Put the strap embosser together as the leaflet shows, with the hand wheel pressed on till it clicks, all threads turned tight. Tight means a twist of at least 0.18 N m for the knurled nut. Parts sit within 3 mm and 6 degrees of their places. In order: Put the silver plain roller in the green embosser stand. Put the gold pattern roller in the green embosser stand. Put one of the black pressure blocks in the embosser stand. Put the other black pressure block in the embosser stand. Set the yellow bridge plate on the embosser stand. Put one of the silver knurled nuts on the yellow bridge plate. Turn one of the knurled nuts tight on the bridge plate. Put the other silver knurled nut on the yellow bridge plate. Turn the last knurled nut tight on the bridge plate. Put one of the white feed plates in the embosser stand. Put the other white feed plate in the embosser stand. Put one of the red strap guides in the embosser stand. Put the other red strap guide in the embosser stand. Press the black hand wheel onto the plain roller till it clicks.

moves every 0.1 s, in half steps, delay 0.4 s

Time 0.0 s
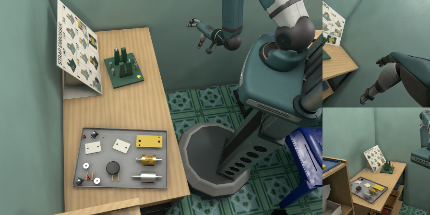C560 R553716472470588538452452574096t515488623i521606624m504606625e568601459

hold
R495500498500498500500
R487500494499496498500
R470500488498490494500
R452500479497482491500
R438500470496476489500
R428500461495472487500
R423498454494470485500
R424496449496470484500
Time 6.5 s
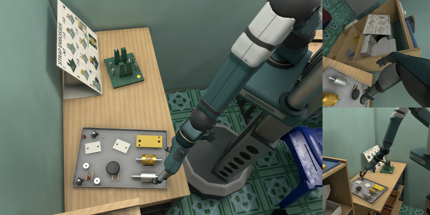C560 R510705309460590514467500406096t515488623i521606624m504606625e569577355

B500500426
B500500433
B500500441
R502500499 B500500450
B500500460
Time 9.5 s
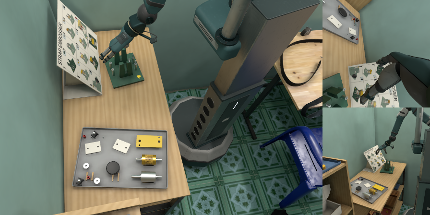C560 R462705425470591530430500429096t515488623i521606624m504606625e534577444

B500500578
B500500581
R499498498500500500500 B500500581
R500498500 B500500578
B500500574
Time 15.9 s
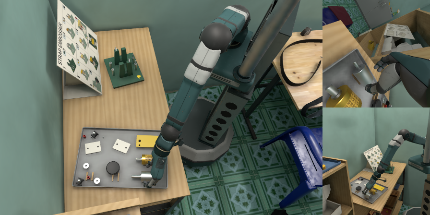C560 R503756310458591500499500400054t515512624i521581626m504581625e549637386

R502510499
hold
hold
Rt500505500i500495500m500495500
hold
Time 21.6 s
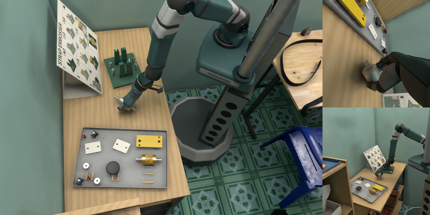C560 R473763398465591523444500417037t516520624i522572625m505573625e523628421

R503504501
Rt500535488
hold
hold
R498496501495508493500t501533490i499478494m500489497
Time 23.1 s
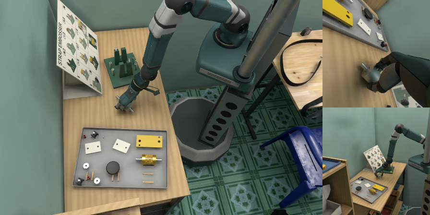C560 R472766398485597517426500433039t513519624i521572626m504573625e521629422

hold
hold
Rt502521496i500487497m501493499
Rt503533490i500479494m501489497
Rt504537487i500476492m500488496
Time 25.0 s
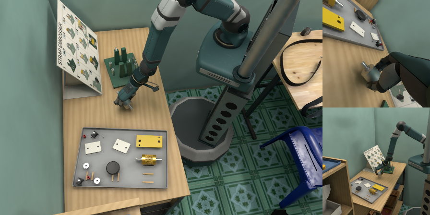C560 R472757400488598516423501437037t515520624i520572626m504573625e525622425

R485432593507516491500
R484432595507516489500
R483436598507516489500
R483442598505516490500
R484462595505514490500
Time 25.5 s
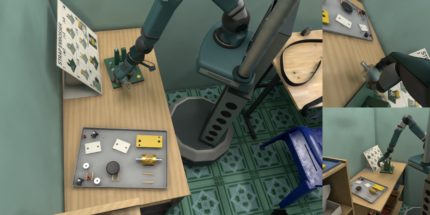C560 R469740420498598522416510446037t515520624i520572626m504573625e533608439

R485486591505514490500
R488512571504510492500
R492528548502506495500
R496526525
R500516511
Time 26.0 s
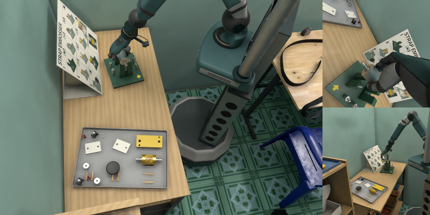C560 R466726444510596526411520459037t515520624i520572626m504573625e540601450

R501504504
hold
hold
hold
hold
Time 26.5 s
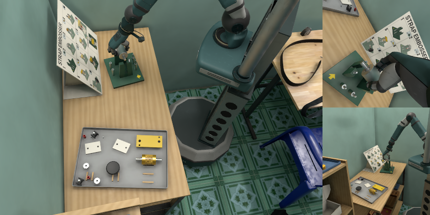C560 R464732454516595527410525464037t515520624i520572626m504573625e535605454

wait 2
R501510502501498504500
R501524502502498506500
R501526502501498504500
R501522502
R500526500
R502536499
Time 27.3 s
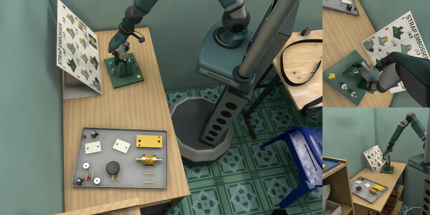C560 R464733454514595527410524464037t515520624i520572626m504573625e534605454

R500548500
R500556500
R502556499
R502554499
R500540500
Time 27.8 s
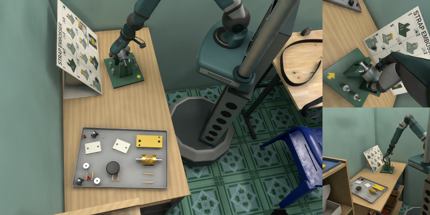C560 R465742455512595528410523463037t516520624i520572626m504572625e529610454

R502524499
R501506497
Rt501537487
R500498500
R500498500
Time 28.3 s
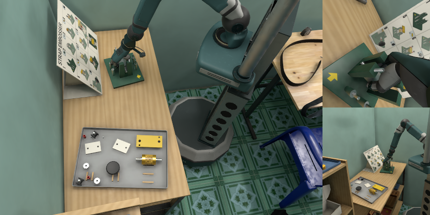C560 R465757455513595528410523463037t516520624i520572626m504572625e520620454

R500496500
hold
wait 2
R500500500t501532490i500479494m500489497
Rt500514497i500491498m500495499
Rt500499500i500501500m500501500
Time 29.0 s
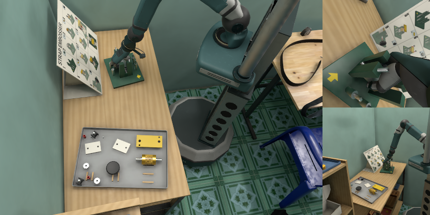C560 R465758455512595528410523463037t515520624i520572626m504572625e519621454

Rt500497500i500503500m500503500
Rt500496500i500505500m500505500
Rt500492500i500509500m500510500
Rt500494500i500507500m500506500
Rt500497500i500503500
Rt500501500
Rm500499500
hold
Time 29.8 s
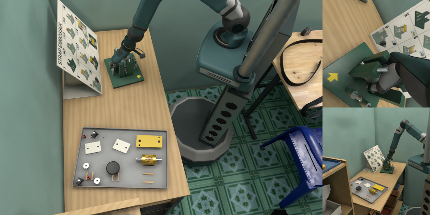C560 R465758455512595528410523463048t515514625i521578626m504578626e519621454

hold
R500494500
R500486500
R500472500
R502460499
R502452499
R500448500
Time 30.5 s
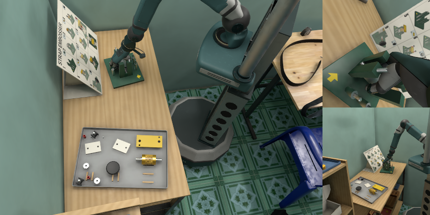C560 R465758455512595528410523463053t515512625i521581626m504581626e519621454

R498448501
R501448502
R501448502
R501448497500498500500
R505456483500494500500
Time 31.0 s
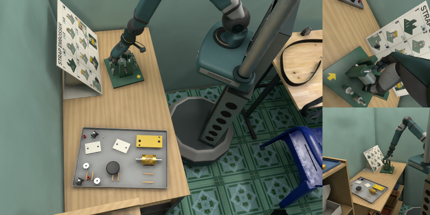C560 R465746455512595528410522463053t515512625i521581626m504581626e526613454

R510464464500490500500m500501500
R521478435502482499500
R531492410502474499500
R533502394502470499500
R536508389502468499500
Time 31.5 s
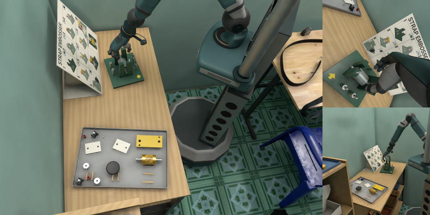C560 R465734452511595528411522461053t515512625i521581626m504581626e534605453

R537512386502466499500
R539516385502466499500
R538518384502466499500
R538520384502466499500
R538520384502468499500
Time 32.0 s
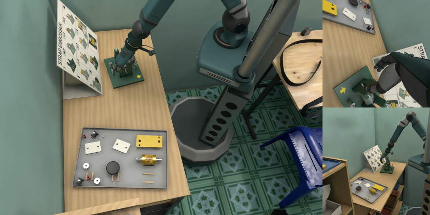C560 R473733429504595532423524441054t515512625i521581626m504582626e539603444

R538520384500468500500
R540520383501468502500
R541520385501468502500
R541518385501470502500
R539518385503470501500
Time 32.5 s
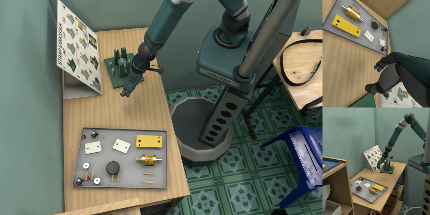C560 R481737401494594535444526421054t515512625i521581626m504582626e540605431

R539520385503470501500
R539520387501472502500
R541522387501474502500
R542524389501474502500
R538528390501476502500
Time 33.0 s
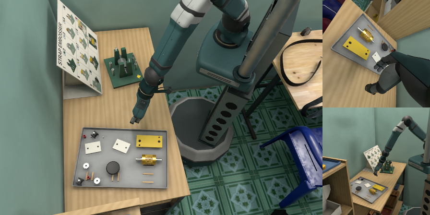C560 R490742372484593533468527409054t515512625i521581626m504582626e542611416

R537532392501476502500
R535536404501480502500
R530538419501484502500
R520532446500488500500
R511522472
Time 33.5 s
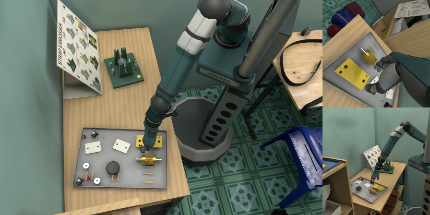C560 R499748344475592530490528405054t515512625i521581626m504582626e545621401

R507512491498498501500
hold
R502500499
hold
hold
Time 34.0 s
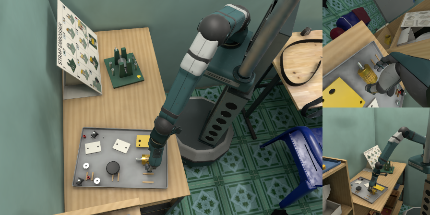C560 R504756329471592528500529404054t515512625i521581626m504582626e547632390

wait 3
R498506501495500504500
R499514503491500505500
R500526504489502506500
R500534504491502505500
R501532502
R501524502498500501500
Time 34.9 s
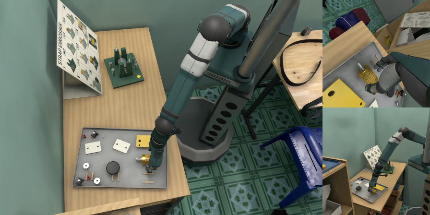C560 R504757328470592526500528404054t515512625i521581626m504582626e547632390

hold
R501504502
hold
Rt500505500i500495500m500495500
hold
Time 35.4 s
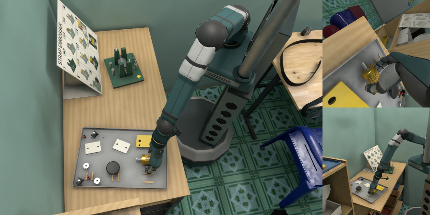C560 R504764329467592521499522402054t515512625i521581626m504582626e545636389

Ri500495500m500495500
Rt500504500i500494500m500495500
Rt500504500i500494500m500495500
R500500500t499504500i500499500m500499500
Rt500501499i500497499m500499499
Rt501514497i500489497m500495498
